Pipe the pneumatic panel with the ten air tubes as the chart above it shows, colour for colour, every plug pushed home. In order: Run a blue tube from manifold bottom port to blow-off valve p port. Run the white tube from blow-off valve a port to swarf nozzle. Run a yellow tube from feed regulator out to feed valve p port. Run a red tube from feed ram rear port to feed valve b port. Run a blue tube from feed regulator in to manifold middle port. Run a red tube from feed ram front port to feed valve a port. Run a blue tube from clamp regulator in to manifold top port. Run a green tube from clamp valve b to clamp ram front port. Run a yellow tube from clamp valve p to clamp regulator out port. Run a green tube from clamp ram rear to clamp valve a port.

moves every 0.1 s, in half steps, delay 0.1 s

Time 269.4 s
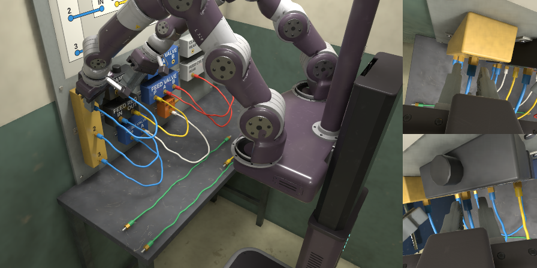C536 R447636501440579488552550569026e541552505 L427635471472588538553481583026e498543435

R573518512495516488500 L535514441496472498500
R579532511493518485500 L539530435496466498500
R583542511493520483497 L540538432494462499497
R585544511493520483500 L542538432492462497500
R585544511493520483500 L544538432492462499500
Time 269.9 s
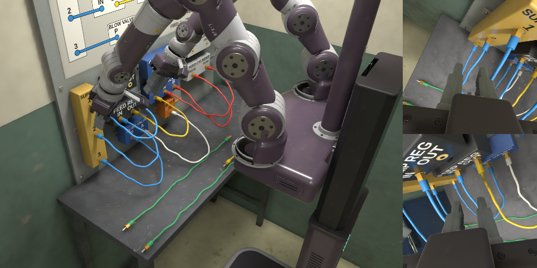C536 R466643504448585492567547557023e547547505 L435641455464589526527483595023e503540432

R585542511493520483500 L544540432494460499500
R585542511493522483500 L544540430494460499500
R587544511493522483500 L546542428494462499500
R587544509493520485500 L548544428492462499500
R587542509495520484500 L548542432492462497500
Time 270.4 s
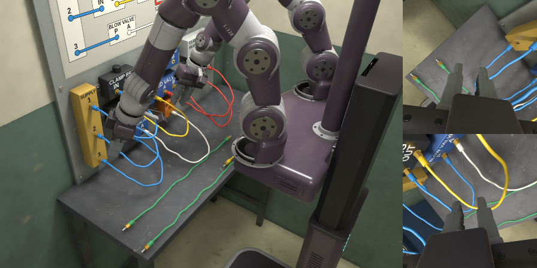C536 R487655507459591495583539539023e551545505 L446652437459591508492487599023e507540428

R583544511497522484500 L543540438494464497500
R575544512499526484500 L536542447494466499500
R569544512503530484500 L530544457494470499500
R565544513509532485500 L526544470496474498500e506538499
R561544513511532485500 L522542476496476498500
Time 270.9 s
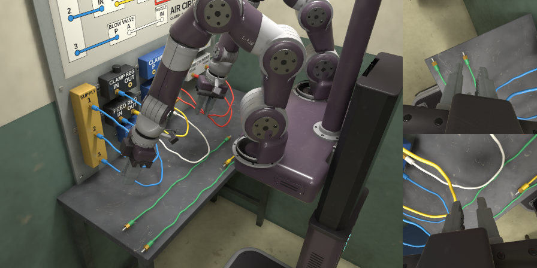C536 R509667510473596505596526514023e551547505 L456665422461592491460492591023e511551426

R561542511513532485500 L520540478496478498500
R561540511513534485500 L520540478496478500500
R561540513513534485500 L520542478496478500500
R561540513513534487500 L520540480496478500500
R559540511513534487500 L520540480496480498500e474528502
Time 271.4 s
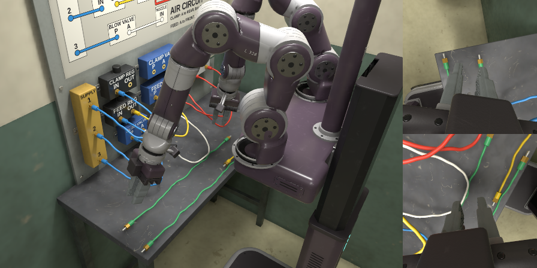C536 R523677513489597520598513488023e544552502 L460675416464591481443495582023e511559426

R561540511511534485500 L520540480498480498500e466526501
R559540511511534485500 L518540480498478500500
R559540509513532487500 L518540480496478500500
R561538509513532487500 L520540480496478500500
R559540509511532487500 L520542480498480500500
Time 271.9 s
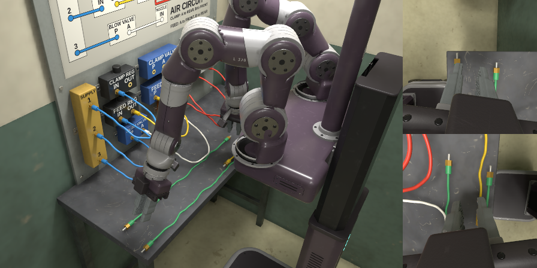C536 R539688516510594531591504459023e534563498 L465687411470591471428498569023e504568426

R551544508509528489500 L519544482498482500500
R541548505507520491500 L515548489498486500500
R526550502503514494500 L509552493498492500500
R514544501502508498500 L506544498
R506532501 L504532500e470528503
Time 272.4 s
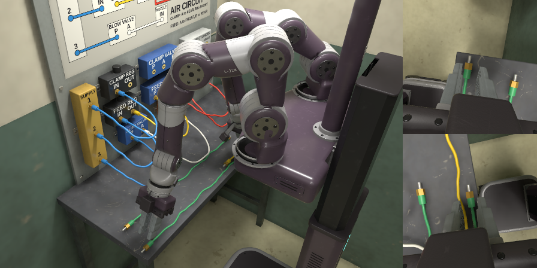C536 R550702517525591534581500441023e526579496 L468701407475591466419500559023e499580426

R504518502 L504518502500500500500
R502506500
hold
R502498500
hold
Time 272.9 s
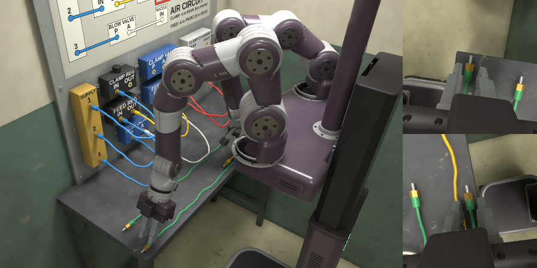C536 R550705517525591534581501441023e524584496 L468705407475591466419500559023e495584426

R509500511500500500477
R521500530 L502500502
R532504543 L502500502500498500500
R538510551 L504500504
R532520543500500500500 L504500504500498500500
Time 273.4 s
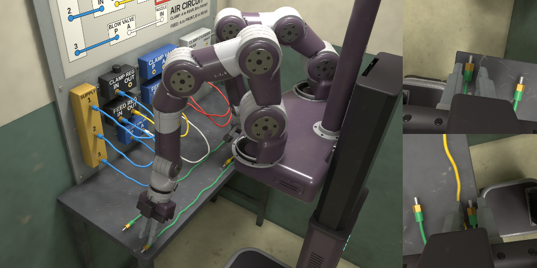C536 R555707526525591534580500441015e526586507 L468705407475591466419500558023e495584427

R518526525 L504500502
R509528509 L502502500498498500500
R504524502 L502506500
R502514500 L502510500
R502506500 L502510500e490510499
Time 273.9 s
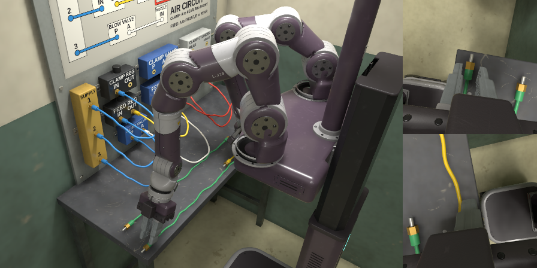C536 R558713529525591534581500441000e526593511 L469707408476591465418500557023e494586428

R502500500500500500522 L504510500e488510499
R502498498 L502512500e490512499
R497498492 L502512500
R493500487 L504510500
R486500477 L502510500
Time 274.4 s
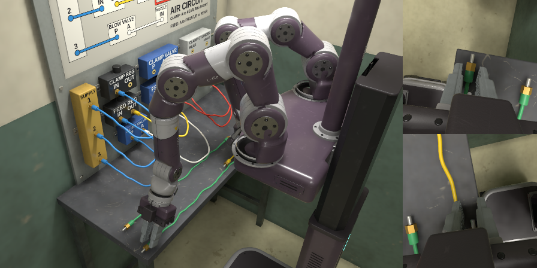C536 R557713527525591534580500441022e525594509 L469710408476590465418500557023e491589428

R475498466 L502510500
R473498462 L502508500
R477500466 L502506500
R484500475
hold
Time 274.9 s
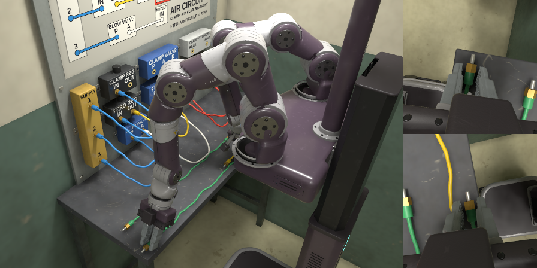C536 R550713519525590534581500441022e523593498 L469713407476591465418500557023e491592428

hold
hold
R502500500500500502478 L502498502500500500477
hold
hold
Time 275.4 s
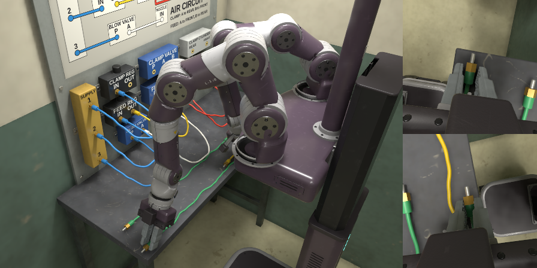C536 R550713518525591534581501441013e523593497 L469713408476591465418500557013e491592428

hold
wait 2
R502488502 L502488500
R502478502 L504478500
R502464500500498500500 L504462502502502502500
R504450498500494498500 L504450504502506502500
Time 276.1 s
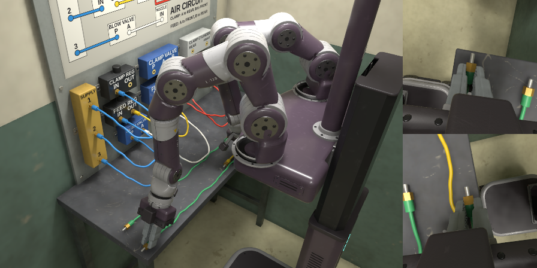C536 R550711519524591534581501441013e523590498 L469711408476591465418500557013e491590428

R500440496500488500500 L504440506504512500500
R496438496500480500500 L505438512508518499500
R490442505502472500500 L512440525510524499500
R487446515504470498500 L517444539512530497500
R483452536506468499500 L525448558515530493500
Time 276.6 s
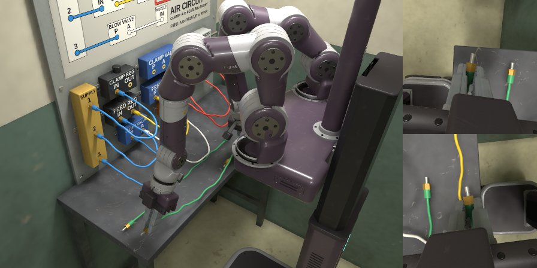C536 R548696518519591538589501454013e528575495 L470696411471592474427496568013e500574426

R477458556508468499500 L532454576517528489500
R472462569510470499500 L537458587517528485500
R470464575510470501500 L540460593519528482500
R470464577510470501500 L542460595519526482500
R470464577512470501500 L542458595519526482500
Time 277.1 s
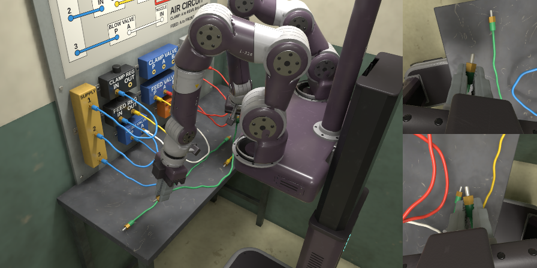C536 R541685533507588547598502481013e534564505 L478683431477597495446492584013e510560431

R470464577512470501500 L544458595518526480500
R468462577512470501500 L544458595520526480500
R468462577512470501500 L542458595521528482500
R470462577510470501500 L542458593519528482500
R470462577510470499500 L544456593519526482500
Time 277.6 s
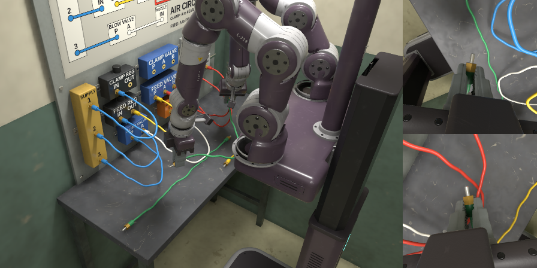C536 R531674555491583555599503512013e543556522 L490671459495599516468484593013e515549439

R468462575510470501500 L544456593519526482500
R472460571510470501500 L538454593519526484500
R478458566508472499500 L528454592519526488500
R487452561502474498500 L512454589520524498500
R497446554498474496500 L495456587519524508500
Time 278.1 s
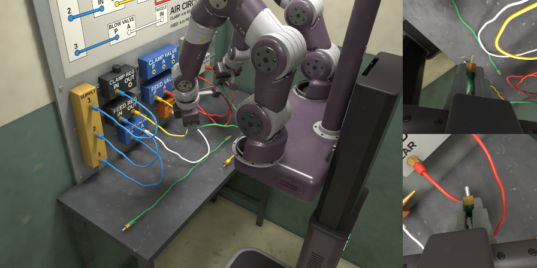C536 R524664575476579556592500539013e555550532 L499660484512595529488472595013e519545444

R504442550496476496500 L481456584517522515500
R508440545494476495500 L473454585518522519500
R510440545494476495500 L469454585520520522500
R512440545491478493500 L467454585520520522500
R514442543491480493500 L471456579518520521500
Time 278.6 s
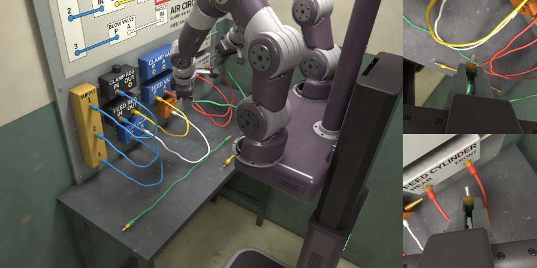C536 R525650587468583546582499558013e568543533 L494650504505591540510459591013e521545447

R511446539494480495500 L472458575516518521500
R509446539494478497500 L472458577516518521500
R510442541494476495500 L471454583518520523500
R512442541493478493500 L471456581518520523500
R511448537494480495500 L474460572516518521500
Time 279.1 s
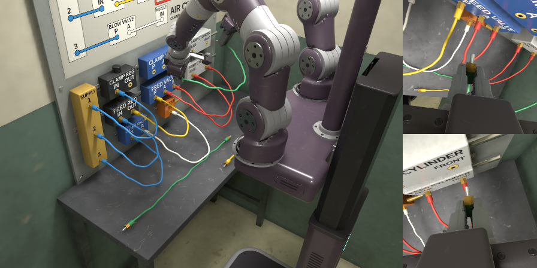C536 R527635599465588533568499573013e576540534 L486638526496585553535452580013e520546452

R506458528494484497500 L481468556513514515500
R506470518496490496500 L487476537511508511500
R505484508500494498500 L492484519506504505500
L496492504502502502500
R500496496
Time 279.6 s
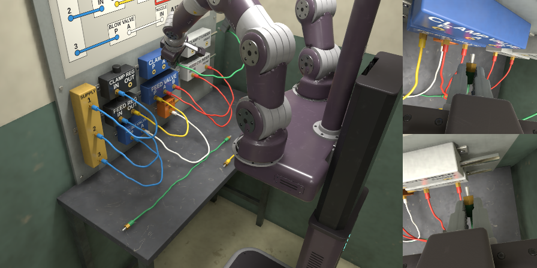C536 R529625607465590524558500582013e578541537 L481631540492579561549450571013e519548456

hold
hold
hold
R500498496
R498498494 L501500494
hold
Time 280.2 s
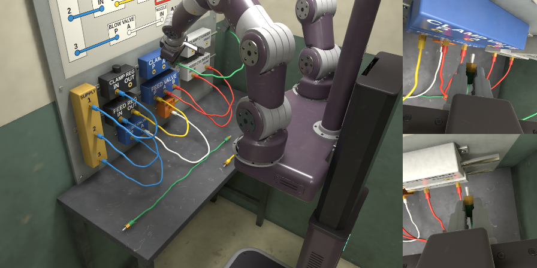C536 R529625607465590525558500582013e578541537 L481631540492579561549450571013e519549456

hold
hold
R497508490 L507502507
R491518485 L516506519
R484530477498500500500 L523512530
